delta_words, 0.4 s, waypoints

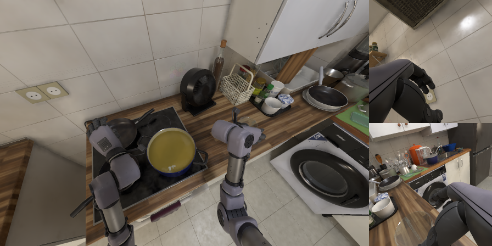R 309 490 330, 35 64 68, 89 1 -46, 96, tips 15 -12 123, 26 105 124, 5 106 125, -16 106 122, -40 102 103. L -311 419 289, -44 47 77, 45 85 -26, 41, tips 15 -19 125, 23 -75 126, 5 -75 125, -13 -76 122, -34 -76 109. Base. Head -5 54. Camera 1578, 0 81 59, 100 0 0

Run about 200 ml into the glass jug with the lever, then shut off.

R right 20 down 70 away 37 tipaway 0t500500500i500500500m500500500r500500500l500500500 L right 0 open 1t500500500i500500500m500500500r500500500l500500500 B500500500 E500500
